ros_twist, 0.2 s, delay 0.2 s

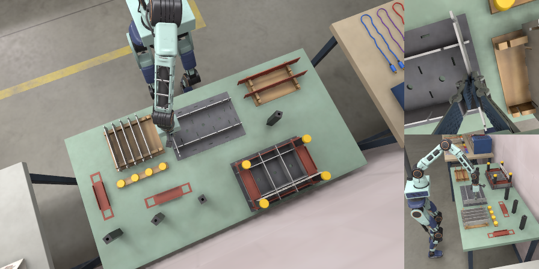R 534 -140 887, 0 0 -100, -2 -100 0, 3. Base. Camera 824 -124 2031, -20 10 -98, 38 92 2

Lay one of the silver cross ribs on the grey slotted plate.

twist: {linear: {x: -0.001, y: 0.000, z: -0.023}, angular: {x: 0.00, y: 0.00, z: 0.00}}
gripper: {position: 0.000}
cmd_vel: {linear: {x: 0.000, y: 0.000}, angular: {z: 0.00}}
